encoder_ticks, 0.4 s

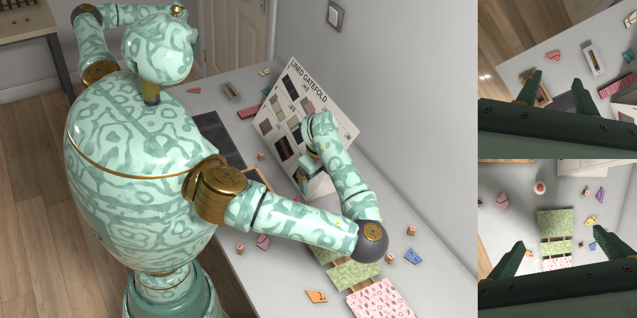R joints 77 60 -67 132 -144 120 -60, 390 -241 272, 20 0 -98, 98 -5 20, 110. L joints 109 76 -116 94 -126 77 -143, 493 523 224, 30 19 -94, 59 -81 2, 49. Torso joints 385. Base. Camera -349 -769 1270, 45 52 -73, 77 -64 1
2921,2727,1287,3552,410,3415,1368,110,3291,2909,730,3112,617,2923,420,49,385,0,0,2048

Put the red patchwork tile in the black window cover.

2955,2734,1262,3558,429,3400,1385,110,3255,2920,789,3119,598,2945,409,49,369,0,0,2048
